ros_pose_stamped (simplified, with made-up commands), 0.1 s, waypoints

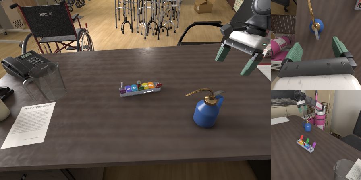R 216 -710 260, 33 9 -94, 21 -98 -1, 90. Camera 620 -332 559, -13 -75 -65, -97 22 -5
pose: {position: {x: 0.2162, y: -0.7099, z: 0.2600}, orientation: {x: -0.979, y: -0.104, z: -0.173, w: 0.025}}
gripper: {position: 0.0901}

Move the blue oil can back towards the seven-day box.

finished: true
